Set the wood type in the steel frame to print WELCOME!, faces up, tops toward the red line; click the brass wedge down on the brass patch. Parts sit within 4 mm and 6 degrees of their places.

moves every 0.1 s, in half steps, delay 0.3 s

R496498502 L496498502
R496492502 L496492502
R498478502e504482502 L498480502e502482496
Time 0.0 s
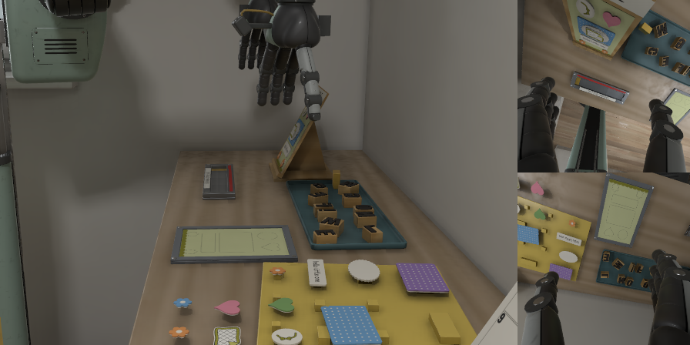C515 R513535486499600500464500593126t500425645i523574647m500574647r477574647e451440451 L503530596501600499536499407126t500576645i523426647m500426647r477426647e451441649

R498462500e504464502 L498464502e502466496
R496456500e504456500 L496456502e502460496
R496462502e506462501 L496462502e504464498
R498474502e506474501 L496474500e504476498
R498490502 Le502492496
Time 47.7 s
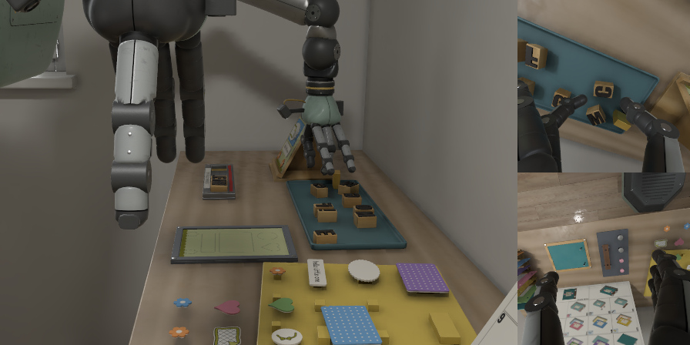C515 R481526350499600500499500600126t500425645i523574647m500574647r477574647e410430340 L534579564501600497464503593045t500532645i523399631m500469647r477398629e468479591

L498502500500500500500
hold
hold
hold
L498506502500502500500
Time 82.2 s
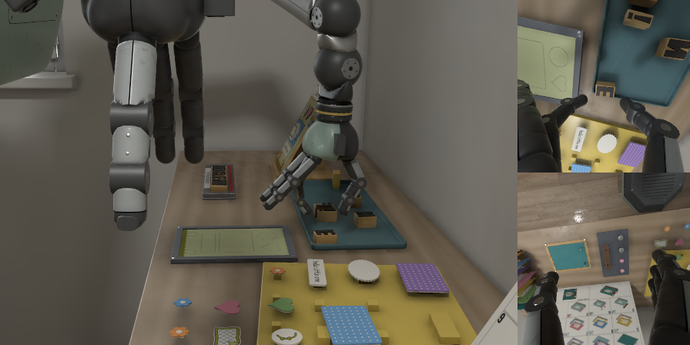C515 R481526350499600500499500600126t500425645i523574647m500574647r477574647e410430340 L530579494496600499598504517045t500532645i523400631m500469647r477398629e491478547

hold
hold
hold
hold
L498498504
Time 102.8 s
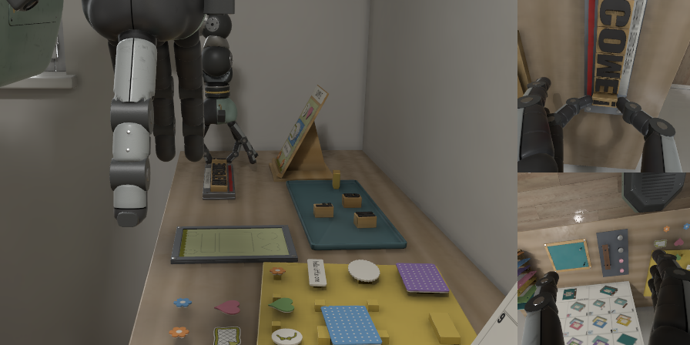C515 R481526351499600500499500600126t500425645i523574647m500574647r477574647e411430340 L478587612504600500400504492031t500526644i523421645m500477646r477414642e410482617

hold
hold
hold
Lt500496499m500505499r500499499
Lt500501500m500501500r500499500
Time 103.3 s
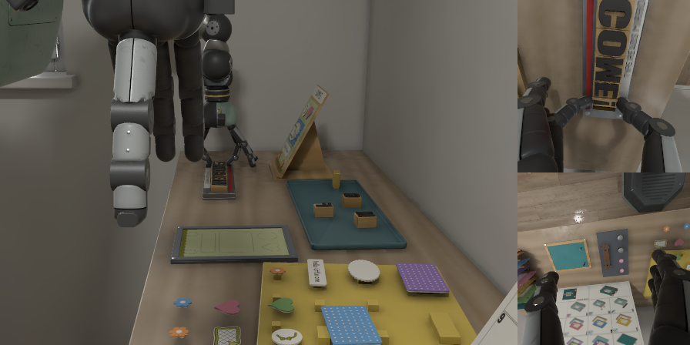C515 R481526351499600500499500600126t500425645i523574647m500574647r477574647e411430340 L478589611503600500400503492031t500526644i523421645m500477646r477413642e411482617

Lm500499500
Lt500501500r500499499
Lt500501500m500499500
Lt500501500i500498499m500499500
Lt500503500m500497500r500501501
hold
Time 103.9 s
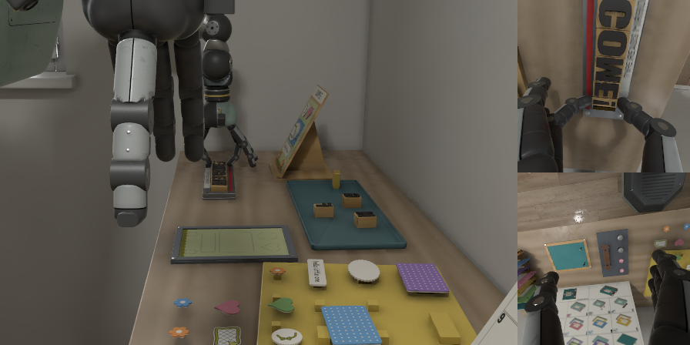C515 R481526351499600500499500600126t500425645i523574647m500574647r477574647e411430340 L478589611503600500400504492035t500528645i523421645m500475646r477414642e411482617

Li500498499r500499500
Lt500501500i500488493m500498500r500491494
L498494498t500502500i500486492m500496500r500490493
L498484498i500485491r500492494
L498470496i500488491r500491493
L501460490500502500500r500492493
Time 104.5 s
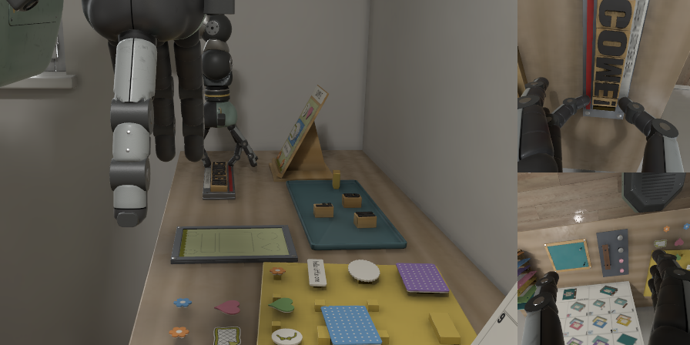C515 R481526351499600500499500600126t500425645i523574647m500574647r477574647e411430340 L478589611504600500400504492040t500530645i523417643m500472647r477413641e411482617

L509458471500510500500
L519464445500518502500
L531472424498526502500i500496496r500496497
L540478409498534502500
L545486402500538502500i500497498r500497497e581490489
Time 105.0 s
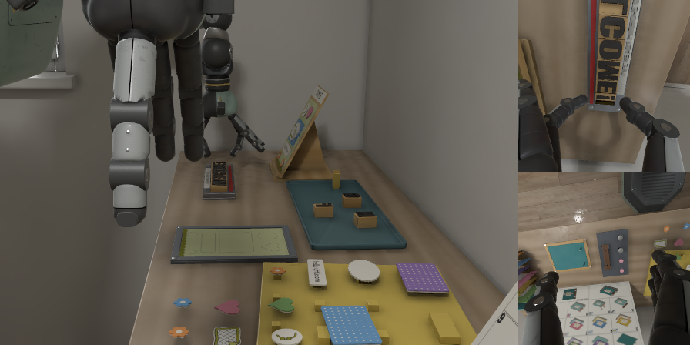C515 R480526351499600500499500600126t500425645i523574647m500574647r477574647e411430340 L479582608504600500400504495045t500532645i523402634m500469647r477400632e410482617

Re502496500 L549492404500542502500i500495496e594486480
L554496406498546504500i500496496e603488475
L560498411498548504500i500497497e605492467
L570498416498556504500i500498498e610486453
L579498429498562504500i500497498e610490441
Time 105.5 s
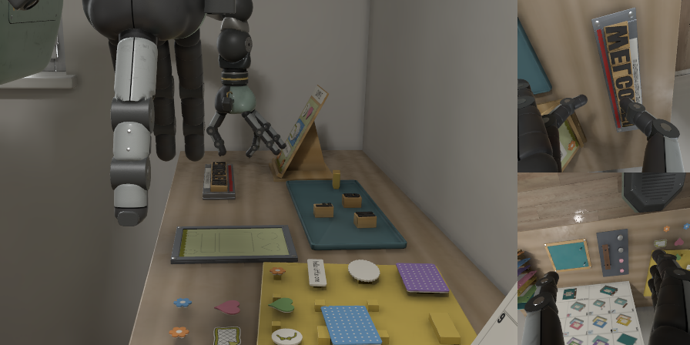C515 R481526351499600500499500600126t500425645i523574647m500574647r477574647e411430340 L490577584502600499404502527045t500532645i523400632m500469647r477398629e427479614

L591498444500568504500e608490433
L595500466500572504500i500497497e599490426
L603498493500576504500
L602496523502572504500i500499499
L591498544502564502500
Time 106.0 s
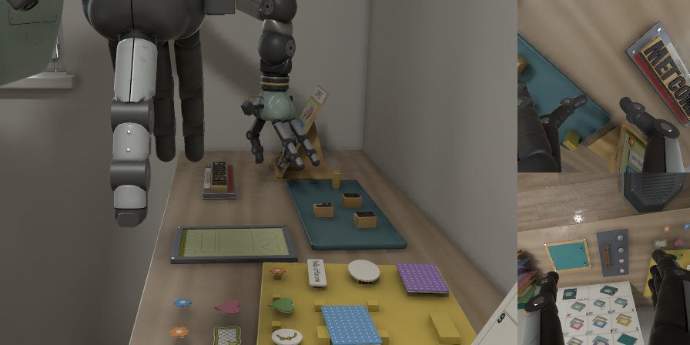C515 R481526351499600500499500600126t500425645i523574647m500574647r477574647e411430340 L508577565497600498427499568045t500532645i523399631m500469647r477397629e456477601

L578500553502556500500
L563502556502546500500
L552502551502536500500
L535504539502524500500
L522508528502516500500
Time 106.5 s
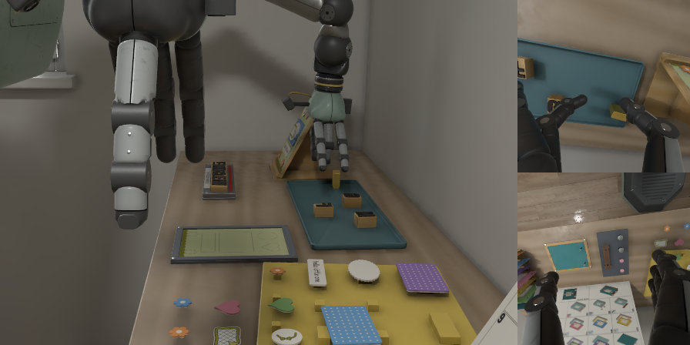C515 R481526350499600500499500600126t500425645i523574647m500574647r477574647e410430340 L536577570493600503488496599045t500532645i523397629m500469647r477397629e475475582

L511510517
L501510506500504498500
L498508504
hold
hold
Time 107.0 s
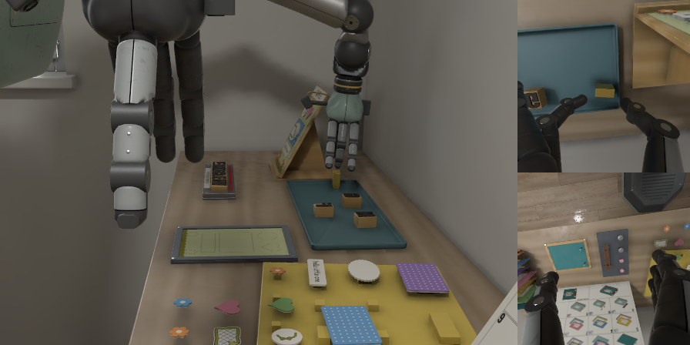C515 R481526350499600500499500600126t500425645i523574647m500574647r477574647e410430340 L546578579493600506509495599045t500532645i523397629m500469647r477397629e482478572

L496498500
hold
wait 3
L496498502
hold
hold
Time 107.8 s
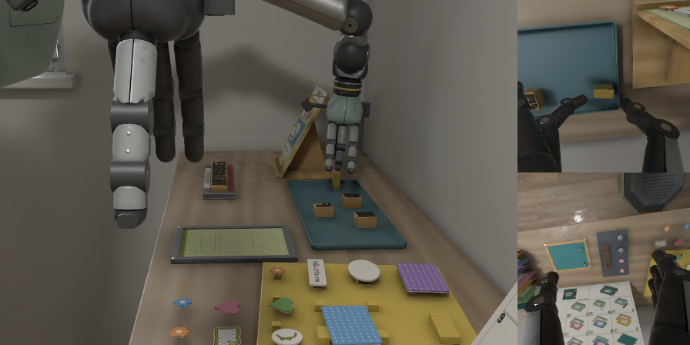C515 R481526350499600500499500600126t500425645i523574647m500574647r477574647e410430340 L546580579494600506510495599045t500532645i523397629m500469647r477397629e482479573

hold
L498508502
L498518502
L496526502
L498528502t500499500m500502500
L498524500t500495500m500505500
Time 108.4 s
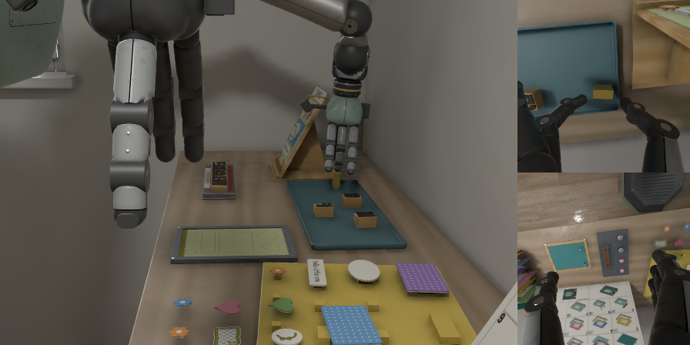C515 R481526350499600500499500600126t500425645i523574647m500574647r477574647e410430340 L546580580494600506510495599045t500532645i523397629m500469647r477397629e482479573

L498518500t500492500m500509500
L496510500t500489500m500511500
L496504500t500499500m500503499
Lt500492498i500503503m500512496r500503503
Lt500485495i500506505m500523491r500506505
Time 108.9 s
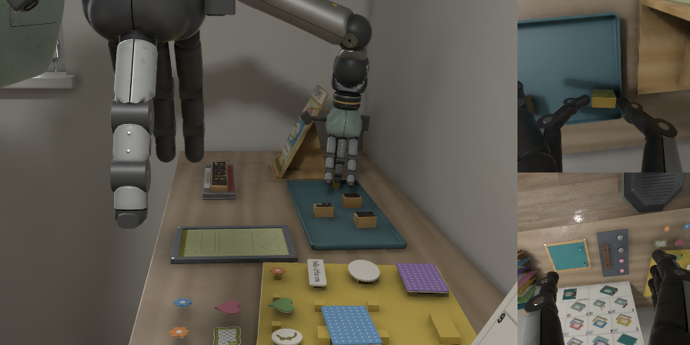C515 R481526350499600500499500600126t500425645i523574647m500574647r477574647e410430340 L546587580493600506510495599035t500527645i523397629m500475647r477397629e482484571

Lt500479492i500506505m500531487
Li500506505m500529487r500506505
L496492502t500479492i500506505m500530487r500506505
L496486502i500506505r500507505
L498474500i500507505r500507505
